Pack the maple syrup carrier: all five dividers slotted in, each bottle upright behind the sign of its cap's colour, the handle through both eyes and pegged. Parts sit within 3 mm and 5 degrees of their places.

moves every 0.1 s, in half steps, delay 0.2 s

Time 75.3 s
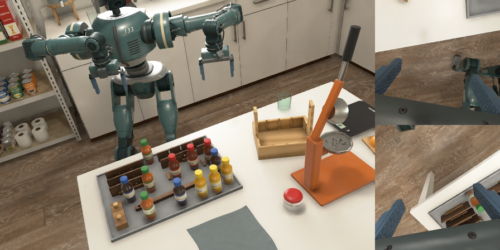C537 R398675549500600500600500498110e326627570 L508683563500600500400500503110e533645632

hold
B501501501
B504504505
B507509510
B511513514
B514517518
B517521523
B520525527
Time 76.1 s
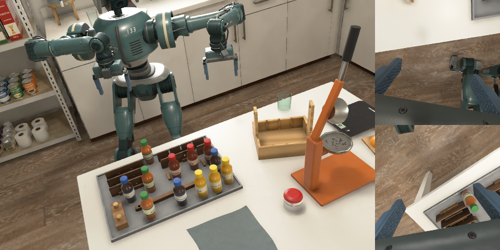C537 R407675544500600500600500502110e334627563 L516683563500600500400500499110e539645633

B522529531
B524531534
B526534536
B528536538
B530538540
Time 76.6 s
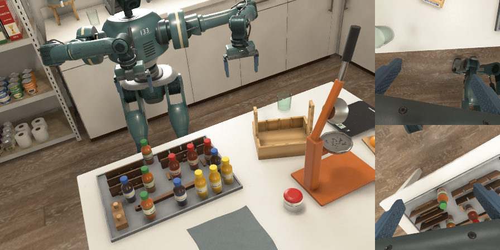C537 R432675535500600500599500512110e361627543 L539683565500600500401500488110e556645637

B530538542
B530538542
B530539542
B530539542
B530538541
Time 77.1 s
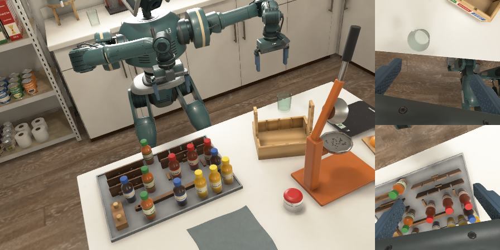C537 R471675526500600500596500527110e400627523 L572683571500600500404500473110e577645646

B529536539
B527535537
B525532535
B523530532
B521526528
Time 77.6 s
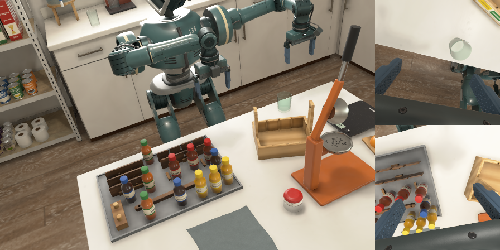C537 R512675522500600500590500543110e438627509 L604683584500600499409499458110e596645657

B518523524
B515518520
B512514516
B508510512
B505506507
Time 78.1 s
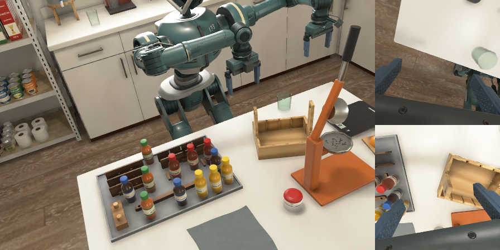C537 R534675523500600500587500550110e462627504 L620683592500600499413499451110e607645665

hold
hold
hold
hold
hold
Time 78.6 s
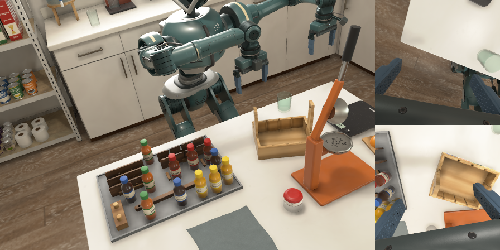C537 R538675524500600500586500551110e465627503 L623683594500600500414500449110e608645666

hold
R506506500500510500500
R511512501500520500500
R517516501500530500500
R520520501500536500500
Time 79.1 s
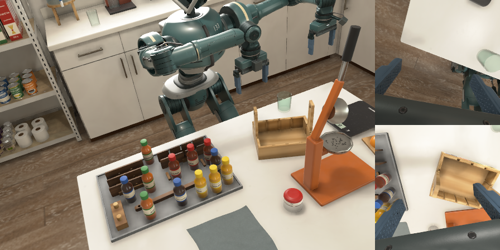C537 R539676524500600500589500545110e466627504 L623683594500600500414500449110e608645666

R521522503500540500500
R521522503500540500460
R521522503500540500460
R523522501499538499460
R523522501499538499460
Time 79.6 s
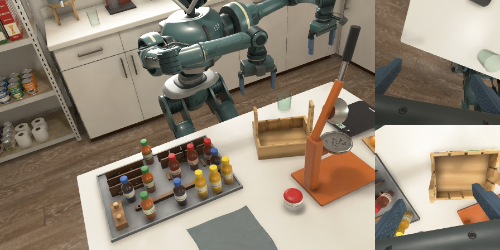C537 R544682524500600500599500510098e471628505 L623683594500600500414500449110e608645666

R521522503500538500460
R520522504500540500460
R521522505500540500465e518500511
R521520503500540500500
R521520505500538500500
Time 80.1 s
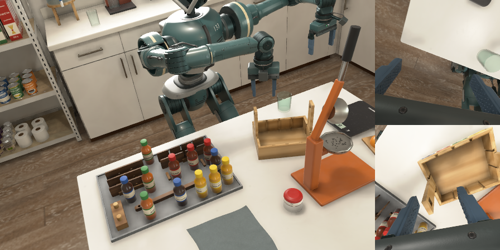C537 R551688525500600500595500470048e477630508 L623683594500600500414500449110e608645666

R521522505499538499500
R521522505499540499500
R519522507500540500500
R519524507501540499500
R519524507501538499500
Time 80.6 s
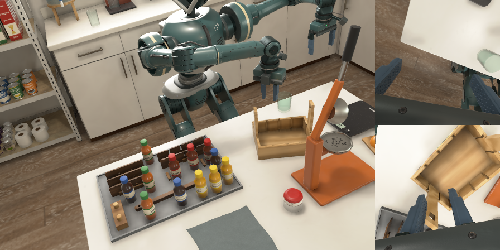C537 R556693526500600500580500440036e483631510 L623683594500600500414500449110e608645666

R519526510500538500500
R519532512500538500500
R519538512499540499500
R516546512499540499500
R515550514500538500500
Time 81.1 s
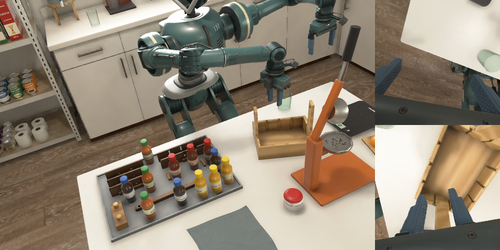C537 R561702529500600500553500415036e488635513 L623683594500600500414500449110e608645666

R515554516500540500500
R512554516500540500500e522518515
R512554519500538500500
R509550519500538500500
R505542517500532500500
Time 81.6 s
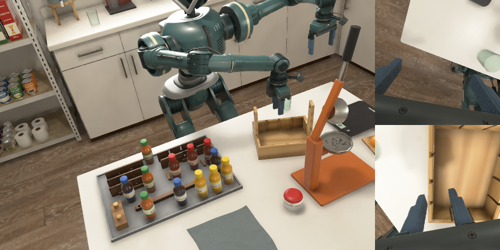C537 R565716533500600500518500402036e494641517 L623683594500600500414500449110e608645666

R503532513499524499500
R501518507499514499500
R500506503
hold
hold
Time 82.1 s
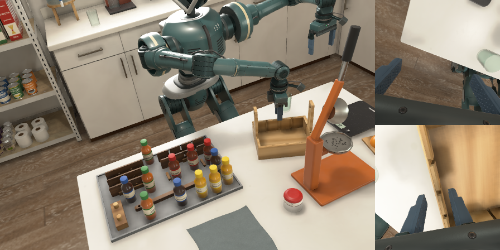C537 R566723536500600500499500400036e497644519 L623683594500600500414500449110e608645666

R500514500
R500532500
R500550500
R500558500
R500552500
R500538500
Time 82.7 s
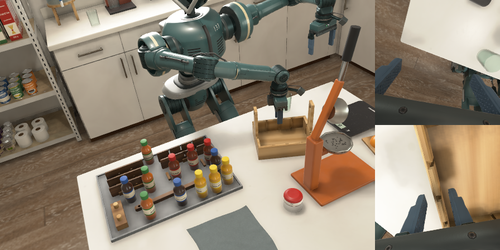C537 R566731536500600500499500400036e498650520 L623683594500600500414500449110e608645666

R500520500
hold
R500500500
R499500501500500500464
hold
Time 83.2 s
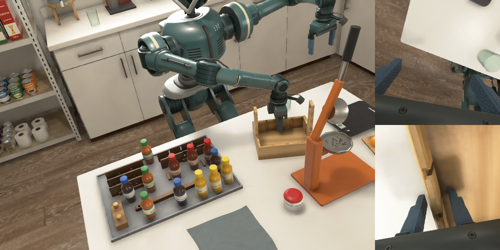C537 R566738536500600500499500400036e499653520 L623683594500600500414500449110e608645666

hold
hold
hold
R500500500500500500500
R500498500500500500500
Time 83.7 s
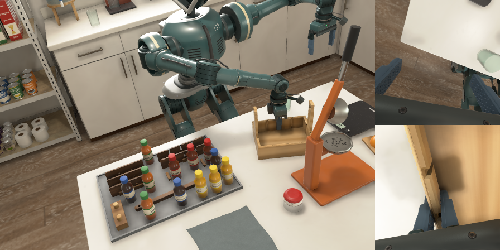C537 R566738536500600500499500400011e498653520 L623683594500600500414500449110e608645666

R500486500
R499470499
R494446490497498500500
R483428483497494500500
R465430472497488500500
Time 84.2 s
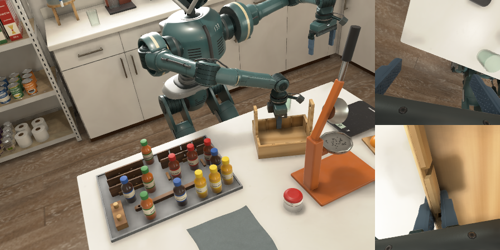C537 R565734536500600502499502400011e497650518 L623683594500600500414500449110e608645666

R446448463497482500500
R427472460497478500500
R416486462497476500500
R409496473499476501500e430474460
R409504485499476501500e434478468
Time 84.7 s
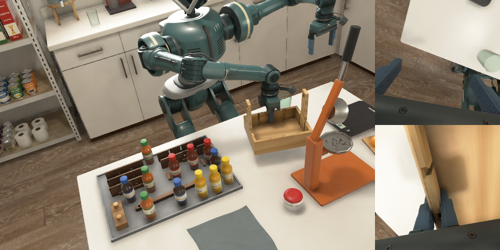C537 R551721528501600501515501401011e481640507 L623683594500600500414499449110e608645666

R417520494497478500500e442490474
R429538501497482500500e459504481
R451552506497488500500e482518489
R471558504497492500500e498526494
R486552502e507526499
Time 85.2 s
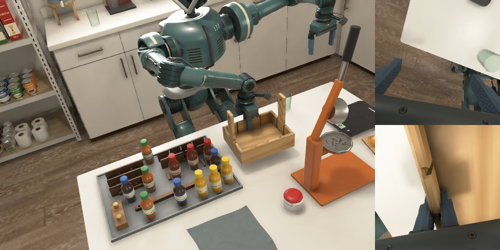C537 R530728525500600501535501406011e467639500 L623683594500600500414500449110e608645666

R497534500e508520501
R501514499e507506502
R501504499497500500523
hold
hold
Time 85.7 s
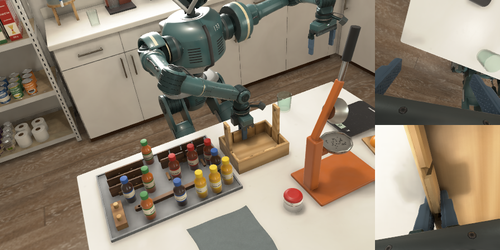C537 R527738526500600500537500407011e468644500 L623683594500600500414500449110e608645666

hold
hold
hold
R500498500
R500490500
R500476500
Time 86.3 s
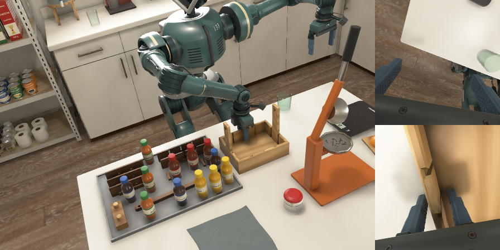C537 R527738526500600500537500407034e468644500 L623683594500600500414500449110e608645666

R500452500
R497430500
R489422499
R476426497
R456442493
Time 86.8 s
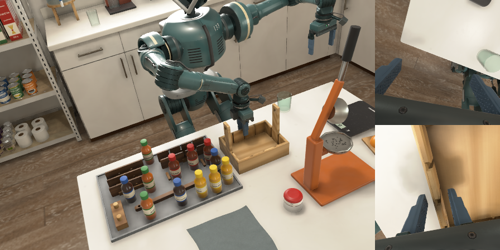C537 R527726526500600500537500407034e464636500 L623683594500600500414500449110e608645666

R441458491500500500487e432466493
R424476487e421476493
R410492483e407488492
R405504477e401500494
R401506473e394506501
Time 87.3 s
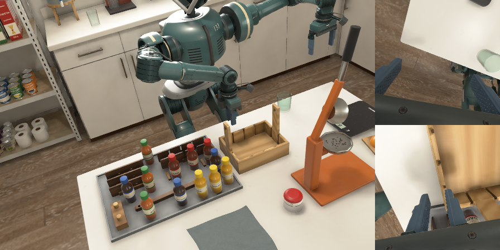C537 R511714524500600500537500407021e444629498 L623683594500600500414499449110e608645666

R403506469e386512507
R404506465e379530514
R406508460e377544524
R406508458e376558535
R411510454e384556544
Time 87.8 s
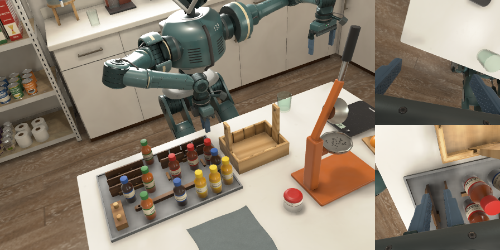C537 R485715516501600500537500407021e412635502 L623683594500600499414499449110e608645666

R418514453e406552548
R430524458e431542543
R444532464
R462530475
R478522485
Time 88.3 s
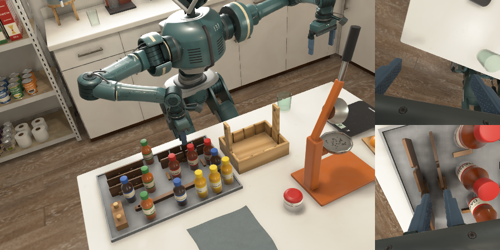C537 R462721503501600500537500407021e389648514 L623683594500600500414500449110e608645666

R491510492
hold
hold
hold
R501514499
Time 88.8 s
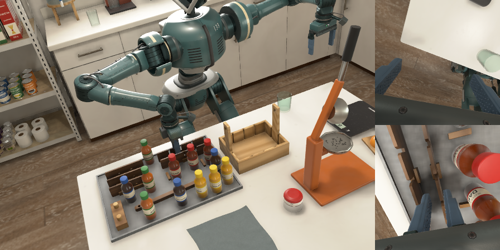C537 R459724501500600500537500407021e387649516 L623683594500600500414500449110e608645666

R503530497500502500500e506512492
R502536496
R500534497
R501520499
hold
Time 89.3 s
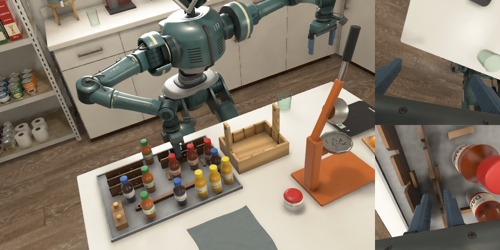C537 R459731501500600500536500407021e389651514 L623683594500600500414500449110e608645666

hold
R500500500500500500479
hold
hold
hold
hold
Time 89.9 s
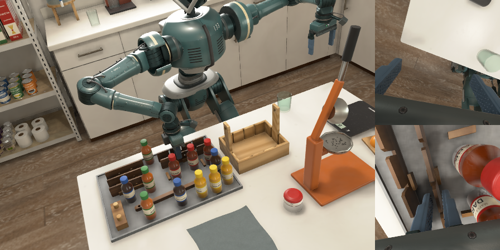C537 R459732501500600500536500407008e389651514 L623683594500600500414500449110e608645666

hold
R501496499
R501484499
R503468500
R511446503
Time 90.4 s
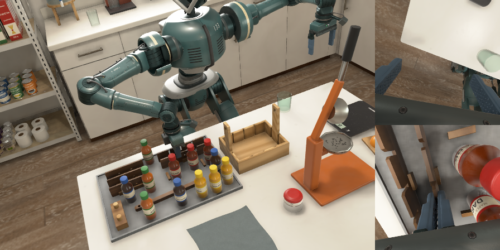C537 R459730500500600500536500407004e389651514 L623683594500600500414500449110e608645666

R526430509
R550436517
R571450523
R585468526e584464450
R595478528
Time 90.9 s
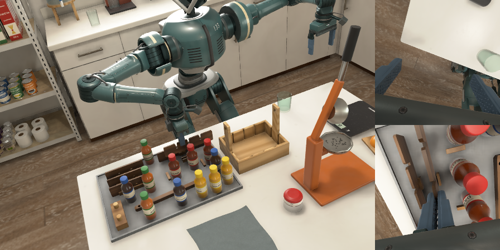C537 R472714504500600500537500407004e396646509 L623683594500600500414500449110e608645666

R600482529
R602482527
R603484523
R604486520e607478482
R603492513
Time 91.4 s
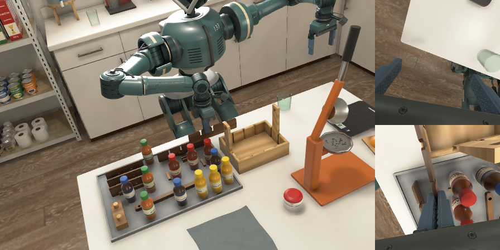C537 R499709511499600500536500407004e424639497 L623683594500600500414500449110e608645666

R602498506
R592514501
R578528492
R556530488
R533522489
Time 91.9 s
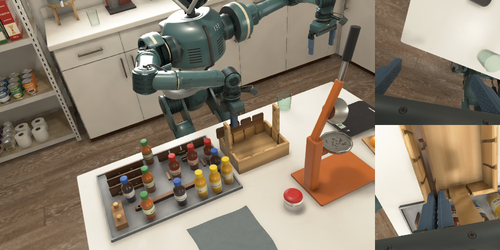C537 R522712512499600500536501407004e451640496 L623683594500600500414500449110e608645666

R516512494
hold
hold
hold
hold
R497510503500498500500
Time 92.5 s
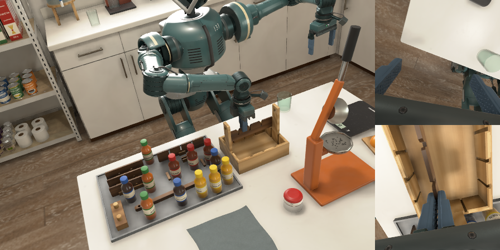C537 R527715510500600500536500407004e455642497 L623683594500600500414500449110e608645666

R497522505
R498538504
R500548503
R499552501
R500550500
R500540500
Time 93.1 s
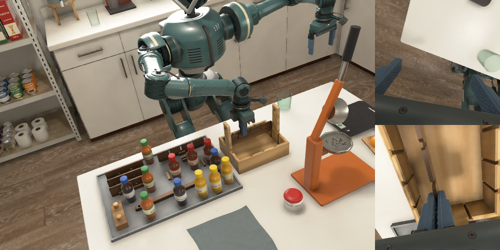C537 R526723511500600500537500407004e456647496 L623683594500600500414500449110e608645666

R500528500
R500514500
R500504500500500500512
hold
hold
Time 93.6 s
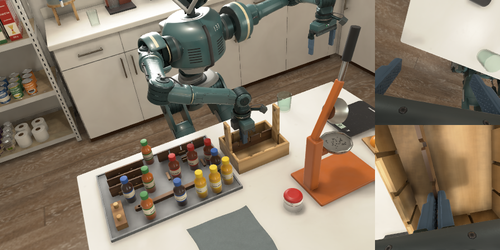C537 R526731511500600500537500407008e457651496 L623683594500600500414500449110e608645666

hold
R500496500
R500484500e497486500
R499464501e492474499
R493438504e483464499
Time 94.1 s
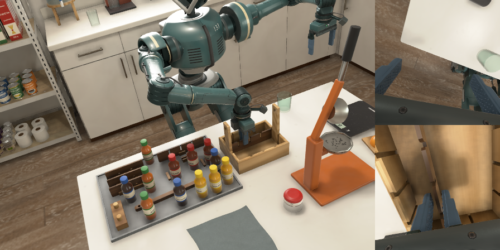C537 R526731511500600500537500407016e457650496 L623683594500600500414500449110e608645666

R483420507e476456500
R459426515e455458497
R437444519500500500505e435466496
R415472516e417476496
R399492512
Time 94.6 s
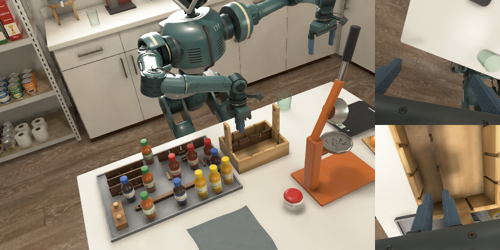C537 R520714514500600500537500407016e447639496 L623683594500600500414499449110e608645666

R392504505
R390510499
R390518493
R390526491
R393530488
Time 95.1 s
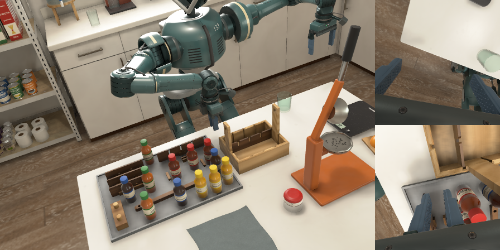C537 R492713516501600500537500407021e418641499 L623683594500600500414499449110e608645666

R395532487501502501500
R396532485
R403528484
R427522487
R454514493
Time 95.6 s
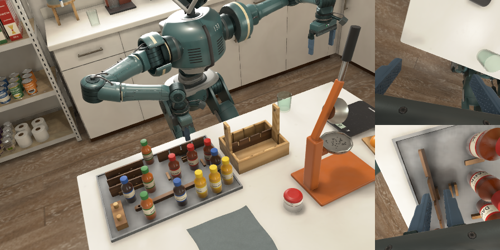C537 R464721512501600500536500407021e387650516 L623683594500600499414499449110e608645666

R478506496
hold
hold
hold
R501516499
